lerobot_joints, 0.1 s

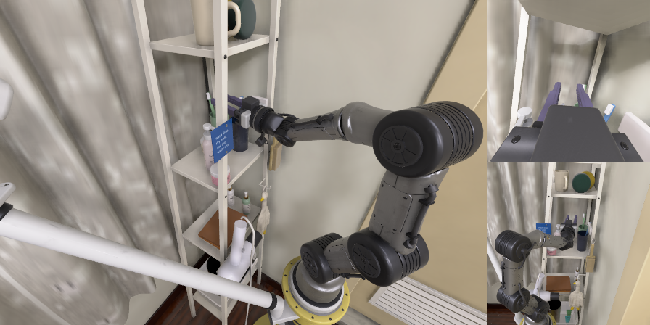R joints -10 -28 29 121 -39 -44 28, 397 178 534, 80 59 8, 59 -81 8, 31. Camera -221 234 778, 78 -15 -61, -20 -98 -1
{"j1.pos": -10.2, "j2.pos": -27.6, "j3.pos": 28.8, "j4.pos": 120.5, "j5.pos": -39.2, "j6.pos": -44.2, "j7.pos": 28.0, "grip.pos": 39}

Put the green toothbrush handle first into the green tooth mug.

{"j1.pos": -8.4, "j2.pos": -28.7, "j3.pos": 27.0, "j4.pos": 122.0, "j5.pos": -45.0, "j6.pos": -44.5, "j7.pos": 33.3, "grip.pos": 39}
